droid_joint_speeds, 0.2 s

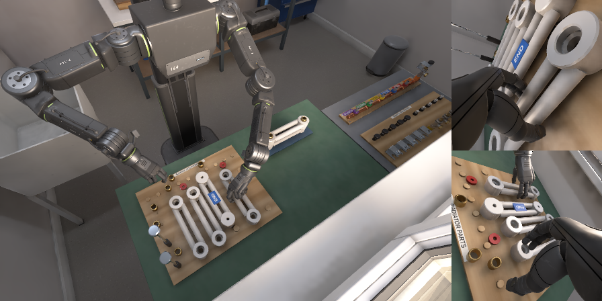R joints 82 88 -104 122 75 -35 4, 424 -316 913, 0 0 -100, 83 55 0, 54, tips 13 6 105, 20 72 106, 5 72 106, -8 34 55, -18 33 50. L joints 63 3 -82 45 92 -39 -69, 620 -71 809, 34 -1 -94, 1 100 0, 50, tips 12 -10 105, 20 -72 106, 5 -73 105, -8 -34 56, -18 -33 50. Torso joints 738. Base. Camera 854 -307 1642, -45 31 -84, 54 84 2

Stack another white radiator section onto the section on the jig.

[0.00, 0.00, 0.00, 0.00, 0.00, 0.00, 0.00, 0.32, 0.000, 0.000, 0.000, 0.000, 0.000, 0.000, 0.000, 0.000, 0.000, 0.000, 0.000, 0.000, 0.000, 0.000, 0.000, 0.02, 0.02, -0.03, 0.05, 0.00, 0.01, 0.05, 0.61, 0.008, -0.099, -0.017, -0.005, 0.065, -0.005, 0.000, 0.054, -0.010, 0.000, -0.001, -0.008, -0.001, 0.000, -0.008, 0.000, 0.000, 0.000, 0.00]
